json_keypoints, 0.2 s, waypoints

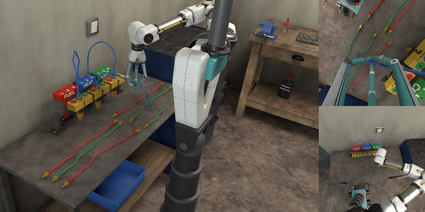R 442 -316 162, 0 0 -100, 100 4 0, 0, tips 0 -4 200, 5 3 201, -4 4 201. Base. Camera -289 876 929, 38 -76 -53, -87 -49 8
{"arm": {"points": [441.9, -316.3, 282.3, 431.6, -316.7, 162.4, 451.6, -315.9, 162.3], "thumb": [0.0, -3.6, 200.2], "index": [4.6, 2.9, 200.7], "middle": [-3.7, 3.7, 201.0]}, "base": [0.0, 0.0, 0.000]}

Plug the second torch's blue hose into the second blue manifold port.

{"arm": {"points": [441.6, -316.5, 282.0, 423.5, -317.2, 162.1, 458.9, -315.8, 162.0], "thumb": [0.0, 10.6, 194.9], "index": [-13.8, -7.6, 192.4], "middle": [14.3, -8.3, 192.6]}, "base": [0.1, -0.2, 0.000]}
